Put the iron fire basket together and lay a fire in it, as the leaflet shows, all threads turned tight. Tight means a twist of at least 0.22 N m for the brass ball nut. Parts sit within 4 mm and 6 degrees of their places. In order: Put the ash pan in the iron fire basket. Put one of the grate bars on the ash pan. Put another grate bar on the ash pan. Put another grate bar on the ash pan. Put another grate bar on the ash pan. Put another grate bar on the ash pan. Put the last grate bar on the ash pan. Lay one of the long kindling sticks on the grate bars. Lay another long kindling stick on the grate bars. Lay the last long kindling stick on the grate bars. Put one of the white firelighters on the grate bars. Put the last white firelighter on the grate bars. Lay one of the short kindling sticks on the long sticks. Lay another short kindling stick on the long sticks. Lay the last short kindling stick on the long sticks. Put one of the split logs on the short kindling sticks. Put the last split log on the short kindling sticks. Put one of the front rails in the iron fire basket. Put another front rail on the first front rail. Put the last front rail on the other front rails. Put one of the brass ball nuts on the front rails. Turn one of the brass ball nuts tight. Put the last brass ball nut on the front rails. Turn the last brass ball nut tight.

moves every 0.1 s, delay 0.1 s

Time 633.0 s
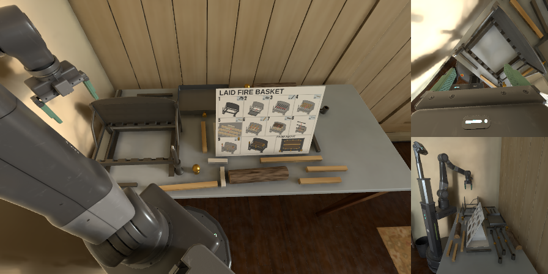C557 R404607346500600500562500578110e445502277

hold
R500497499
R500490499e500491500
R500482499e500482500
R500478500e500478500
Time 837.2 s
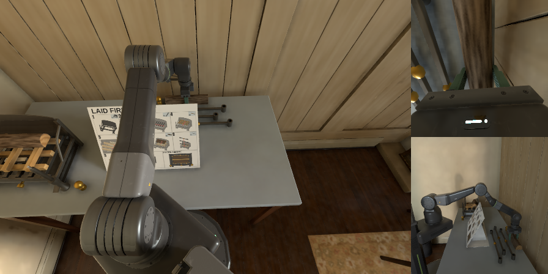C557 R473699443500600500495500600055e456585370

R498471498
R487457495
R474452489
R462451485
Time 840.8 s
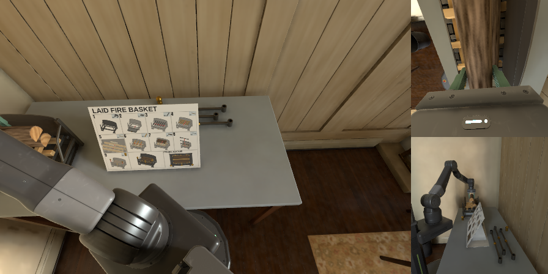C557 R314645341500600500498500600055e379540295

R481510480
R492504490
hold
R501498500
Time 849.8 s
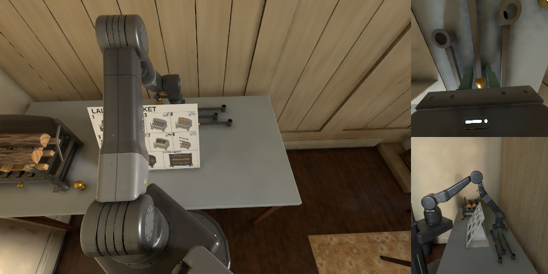C557 R465698411500600500498500600028e451562362

hold
hold
hold
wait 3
R500485499
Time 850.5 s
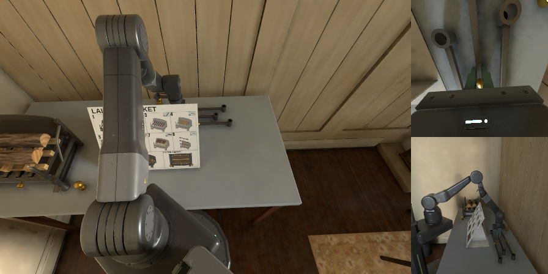C557 R465698411500600500498500600012e451562362

R500471499
R496456498500500500500
R489448495
R477446493
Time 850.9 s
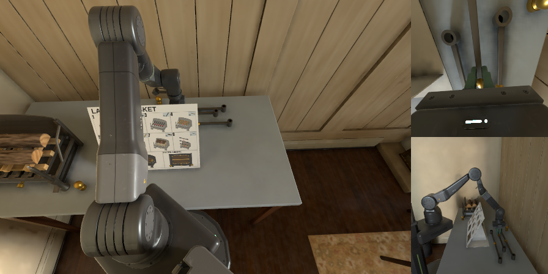C557 R463685410500600500498500600012e450550355

R467452489
R457459487
R450464485
R447466483
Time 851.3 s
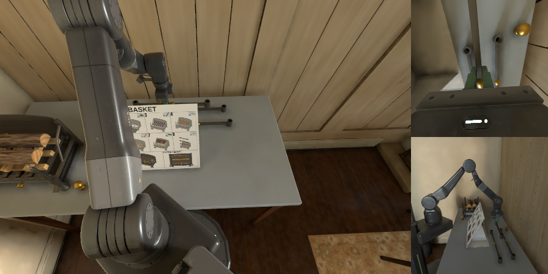C557 R448666406500600500498500600012e440537343

R447466483
R448466483
R447466483
R447466483
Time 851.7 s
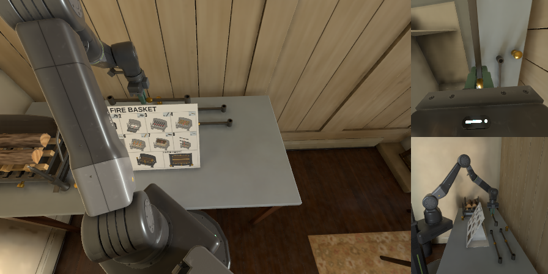C557 R425653399500600500498500600012e430528331

R447466484
R447466484
R447467483
R447467483
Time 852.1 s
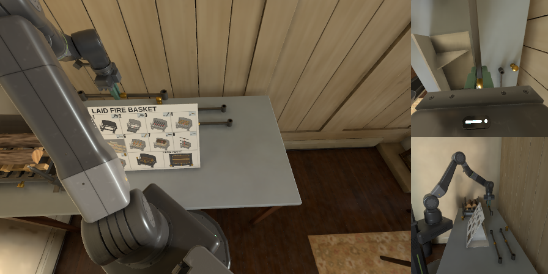C557 R403639392500600500498500600012e423523321

R446468482
R446472479
R446477475
R446483471
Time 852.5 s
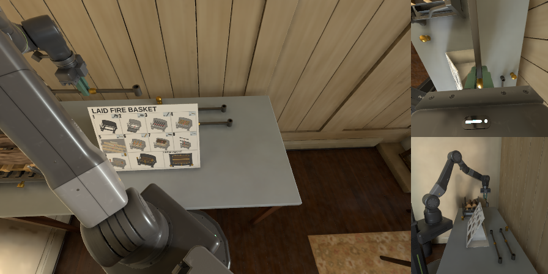C557 R380627384500600500498500600012e415521312

R446489467501500500500
R448496463
R450501461
R452507460
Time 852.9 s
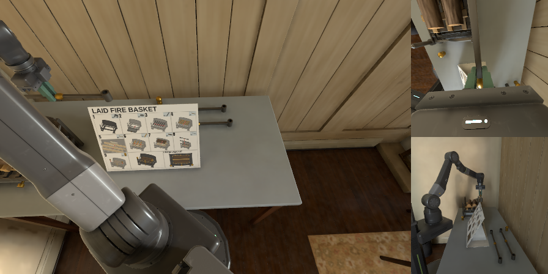C557 R357624370500600500499500600012e406522305

R454511458
R455512457
R456512457
R456512457
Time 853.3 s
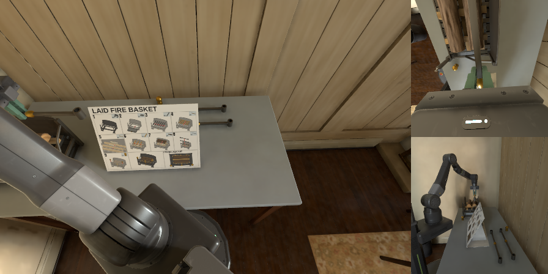C557 R336630352500600500499500600012e396526298

R457513458
R456513458
R456513458
R458512459
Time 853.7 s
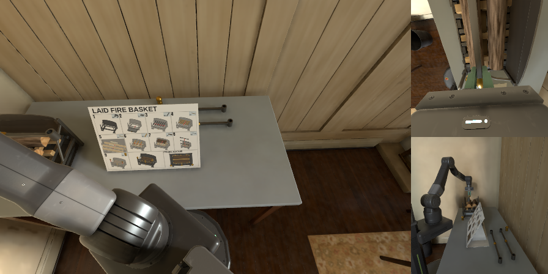C557 R317636333500600500499500600012e384533290

R461511461
R469508470
R479505480
R491501491
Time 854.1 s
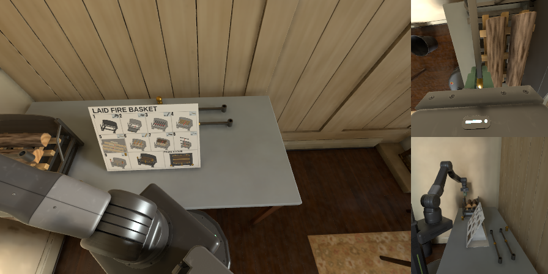C557 R302641319500600500499500600012e376540284

hold
hold
R502497501500500499500
hold
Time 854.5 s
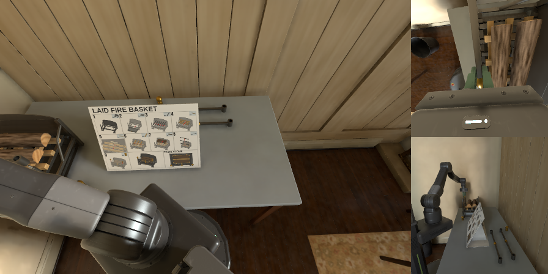C557 R300642317500600500498500600012e375540284

R502501499499500499500
R503508497497500499500
R503512497497500499500
R503512497497500499500
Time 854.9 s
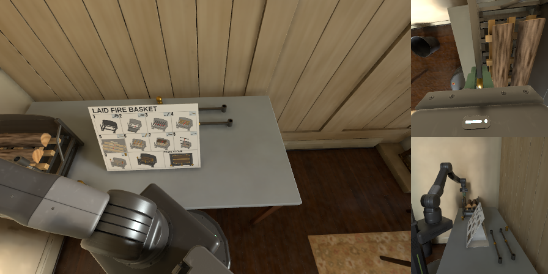C557 R300645316501600497498503600012e374542284

R503510498
R502510499
R501510500
R501512499
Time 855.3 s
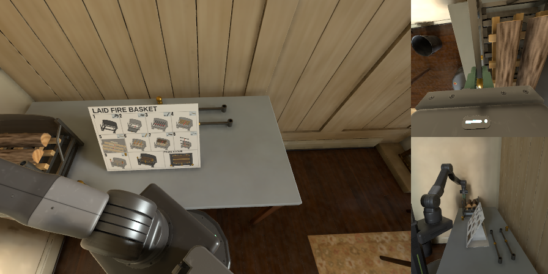C557 R300650316502600496498504600012e372545285

R500517500
R501522499
R501527499
R501529499
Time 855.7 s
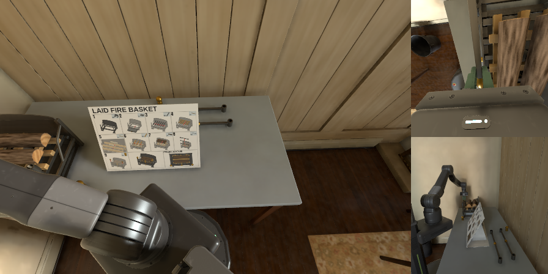C557 R300659316502600496498504600012e368549286

R501529499
R501528499
R501523499
R501520499
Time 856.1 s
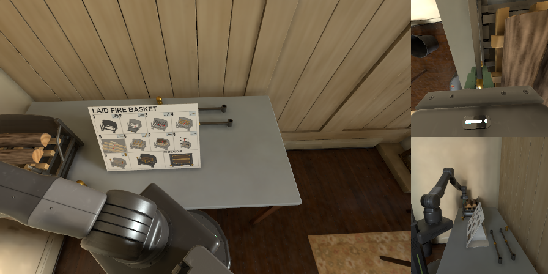C557 R300671316502600497498503600012e364556286

R501514499
hold
hold
R502507500501500500500
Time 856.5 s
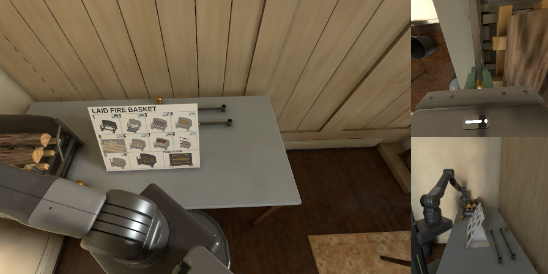C557 R299673316502600497498503600012e363557287

R502503500503500500500
R502505500503500500500
R502502500
R502501500
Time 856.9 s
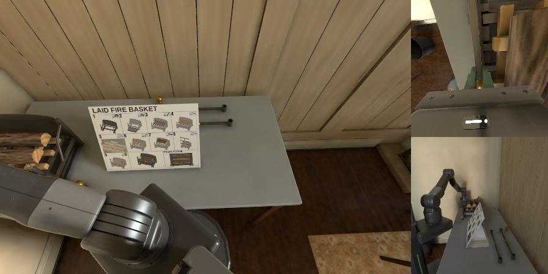C557 R301675316501600500498500600012e364557286

R502502500
R502501500
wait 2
R501497500
hold
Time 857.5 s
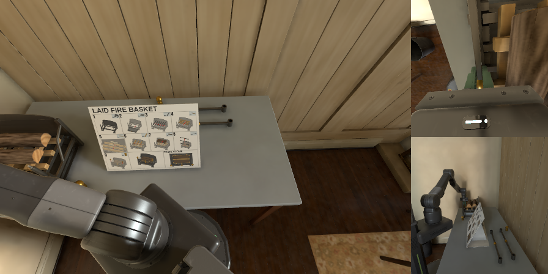C557 R300676316501600500498500600012e364557286

hold
R502497500500500500500
R502499500500500501511
hold
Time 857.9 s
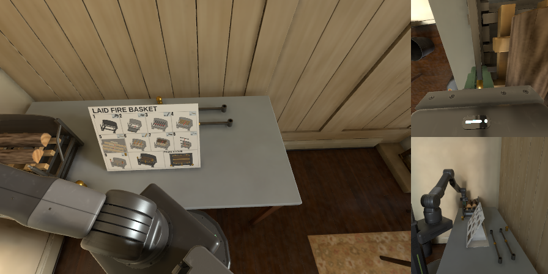C557 R301676316501600500498500600012e364557286

hold
hold
hold
hold
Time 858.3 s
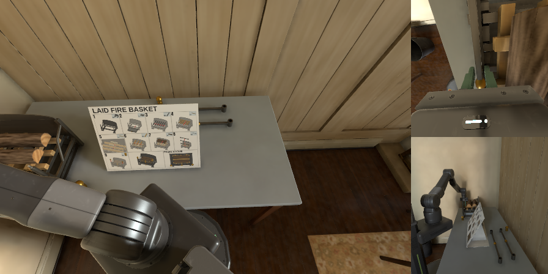C557 R300676316501600500498500600023e364557286

hold
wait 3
R502499501500500499500
hold
R502500501
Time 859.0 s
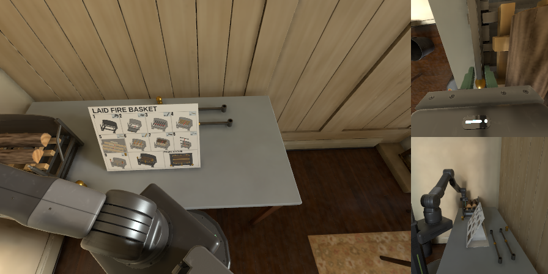C557 R301676316501600500498500600023e364557286

hold
hold
R502486500
R502471501
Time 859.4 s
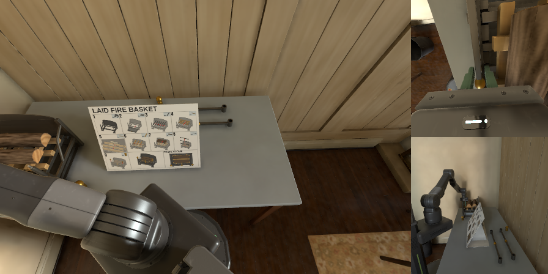C557 R301675316502600500498500600023e365556286

R505457504
R510451508
R522455520
R535465533
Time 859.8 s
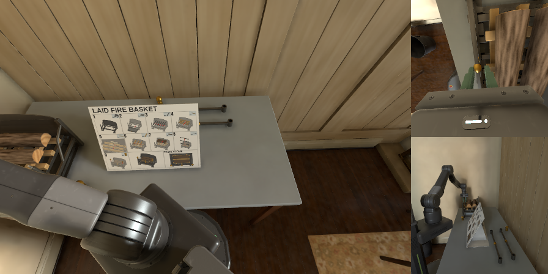C557 R305656321501600500498500600023e373544287

R545474541
R548478543500500500505
R548480544
R548481545
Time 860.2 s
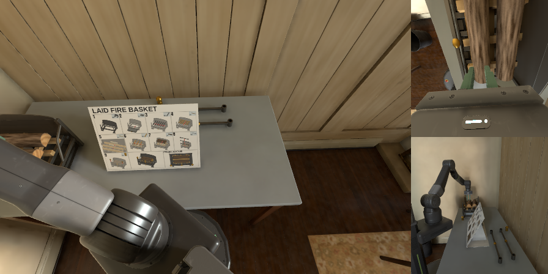C557 R325646339501600500498500600023e386533295

R548481545
R548481544
R548481544
R548481544
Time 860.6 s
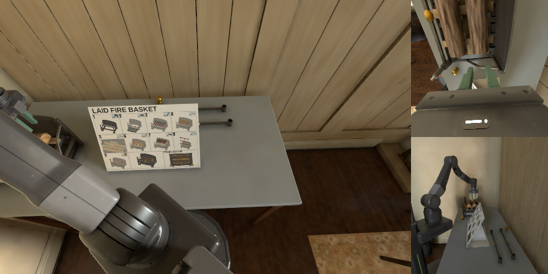C557 R345638358501600500498500600028e398527304

R548481544
R548481544
R548481543
R549483542
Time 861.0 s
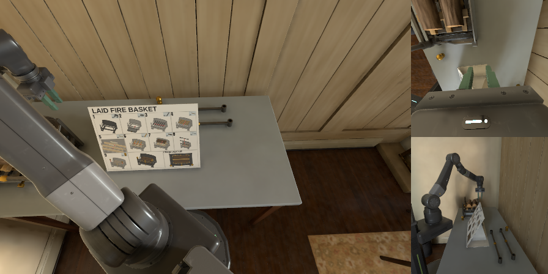C557 R365630377501600500498500600028e409524311

R552492539500499500500
R556502534
R558513527
R559521521
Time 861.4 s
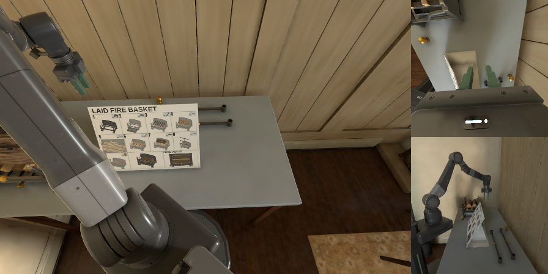C557 R389631392500600499497501600028e419524319

R559525519
R559526519
R559525519
R559525519
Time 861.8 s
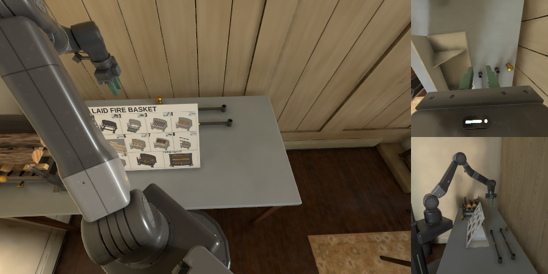C557 R414642401500600499497501600028e428527329

R559525518
R559525518
R558525519
R558525519
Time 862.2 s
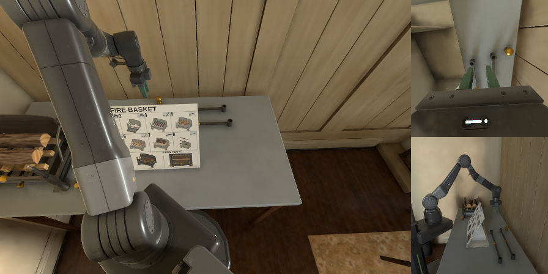C557 R440653410500600499497501600028e438534340

R559525518
R559525518
R557524518500500500500
R553523517
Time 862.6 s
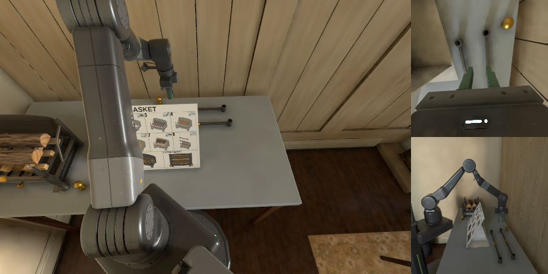C557 R465664418500600499497501600028e451544351

R542518512
R528511508
R514504503
hold
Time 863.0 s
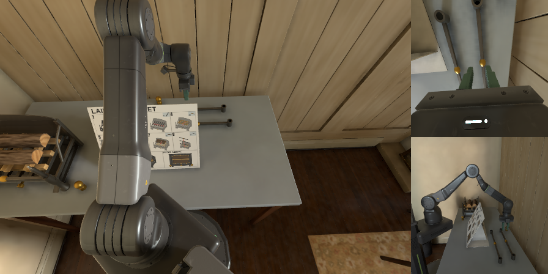C557 R478670422500600499497501600028e459550355

R500499499
hold
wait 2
R499499499
R498499498
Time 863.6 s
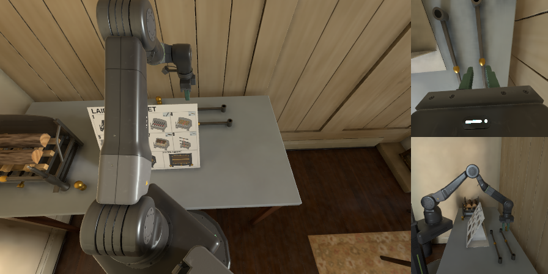C557 R478670422500600499497501600028e459550355

hold
hold
hold
R500513501
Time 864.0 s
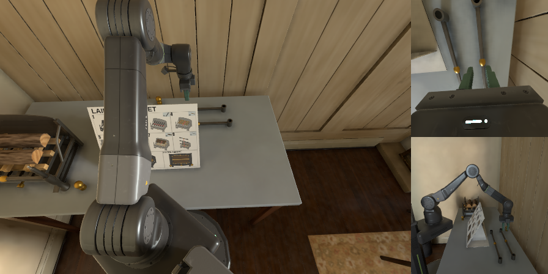C557 R477670422500600499497501600028e458550355

R499527503501499500500
R498539503
R497541503
R498537502
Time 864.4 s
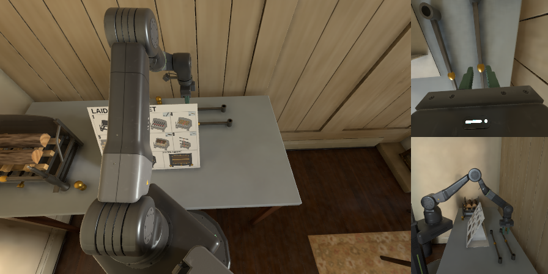C557 R477685424500600500497500600028e458560361

R500529500
R500524499
R500520498
R500511499
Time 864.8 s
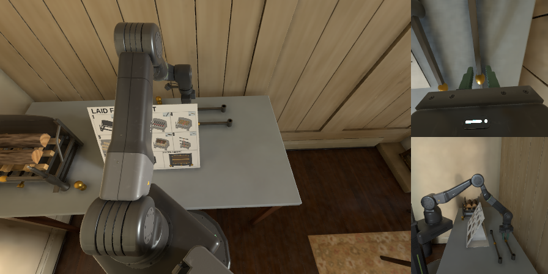C557 R476697424501600500497500600028e458569365

hold
R500499499
R500499499500500501472
hold
R501499499500500500500
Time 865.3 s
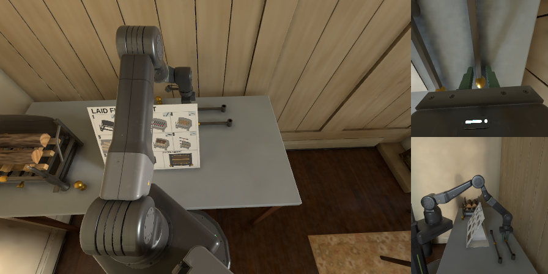C557 R476698424500600500496500600028e458570365

hold
R500499499
hold
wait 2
R500486499
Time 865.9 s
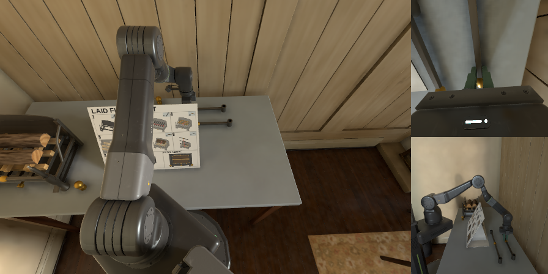C557 R477698424500600500496500600012e458570365

R497471498
R487458495
R473453489
R460454486
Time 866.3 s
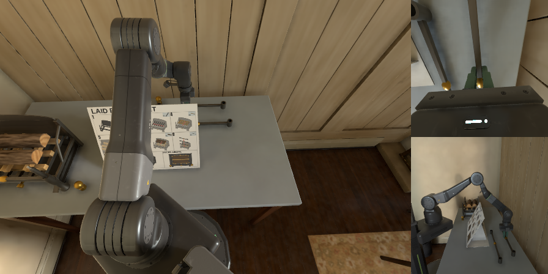C557 R473686422500600500497500600012e455557359

R454457483
R451460482
R451460482
R451461482
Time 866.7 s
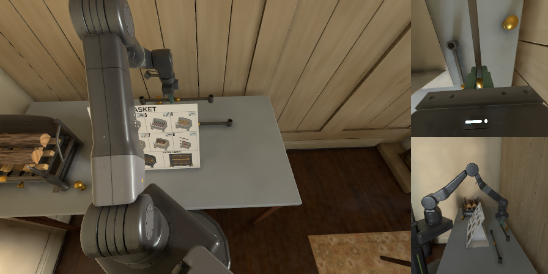C557 R453669416500600500497500600012e443543349

R451461482
R450461482
R450460482
R451460482
